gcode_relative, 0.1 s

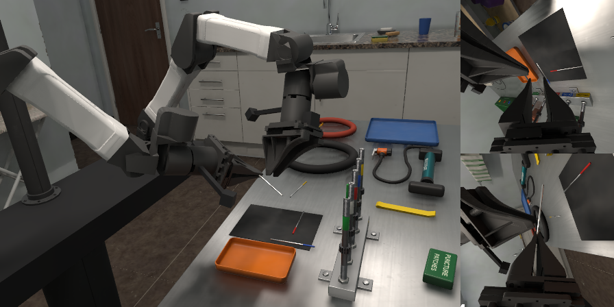R 464 152 110, 43 84 -33, -38 -16 -91, 2. L 490 171 113, 7 -52 -85, 34 81 -47, 20. Camera 773 -459 449, -47 79 -39, 87 48 -8

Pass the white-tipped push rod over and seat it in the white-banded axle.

T1 G91 G1 X14.2 Y-6.7 Z13.1 A3.1 B3.5 C-2.3 S0.0
T2 G91 G1 X4.8 Y1.2 Z-1.4 A0.2 B-3.2 C-3.3 S19.8
